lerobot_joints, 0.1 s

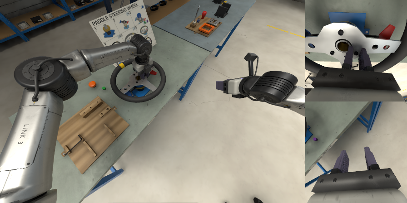R joints 99 74 -96 126 -115 61 47, 507 -330 183, 63 13 -76, 20 -98 0, 44. L joints 97 13 -104 68 -79 81 94, 626 49 114, 0 0 -100, 65 -76 0, 19. Torso joints 294. Base. Head 0 63. Camera 223 0 565, 45 0 -89, 0 -100 0
{"right_j1.pos": 98.5, "right_j2.pos": 74.5, "right_j3.pos": -95.9, "right_j4.pos": 125.9, "right_j5.pos": -115.1, "right_j6.pos": 60.6, "right_j7.pos": 46.9, "right_grip.pos": 47, "left_j1.pos": 96.9, "left_j2.pos": 13.2, "left_j3.pos": -103.9, "left_j4.pos": 68.4, "left_j5.pos": -79.1, "left_j6.pos": 81.1, "left_j7.pos": 94.1, "left_grip.pos": 20, "t1.pos": 294.2, "forward.pos": 0.0, "left.pos": 0.0, "turn_left.pos": 0.0, "pan.pos": -0.1, "tilt.pos": 63.0}

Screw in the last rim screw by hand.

{"right_j1.pos": 98.4, "right_j2.pos": 74.5, "right_j3.pos": -95.9, "right_j4.pos": 125.9, "right_j5.pos": -115.2, "right_j6.pos": 60.5, "right_j7.pos": 47.0, "right_grip.pos": 47, "left_j1.pos": 97.8, "left_j2.pos": 13.0, "left_j3.pos": -105.7, "left_j4.pos": 68.5, "left_j5.pos": -77.6, "left_j6.pos": 80.0, "left_j7.pos": 120.9, "left_grip.pos": 0, "t1.pos": 294.9, "forward.pos": -0.1, "left.pos": 0.0, "turn_left.pos": 0.0, "pan.pos": -0.1, "tilt.pos": 63.0}
